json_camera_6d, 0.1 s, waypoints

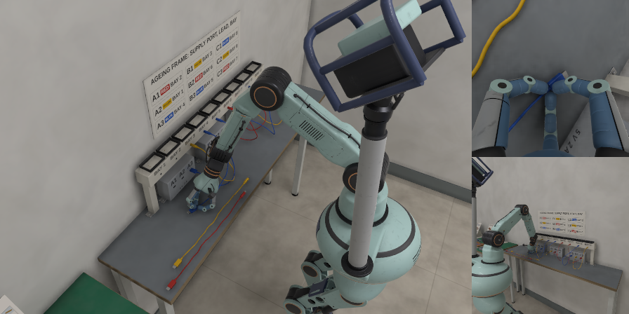R -151 191 1500, -40 85 34, -89 -45 9, 8, tips 0 -13 132, 10 6 133, -10 6 133. Base. Camera 1178, 0 -72 -69
{"arm": {"position": [-0.151, 0.191, 1.500], "rotation": [-0.231, 0.265, -0.936, -0.888, -0.451, 0.092], "gripper": 0.008, "thumb": [0.000, -0.013, 0.132], "index": [0.010, 0.006, 0.133], "middle": [-0.010, 0.006, 0.133]}, "base": [0.000, 0.000, 0.000]}

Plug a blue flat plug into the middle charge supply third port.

{"arm": {"position": [-0.153, 0.194, 1.503], "rotation": [-0.227, 0.266, -0.937, -0.886, -0.455, 0.086], "gripper": 0.003, "thumb": [0.000, -0.010, 0.132], "index": [0.007, 0.005, 0.133], "middle": [-0.007, 0.004, 0.133]}, "base": [0.000, 0.000, 0.000]}
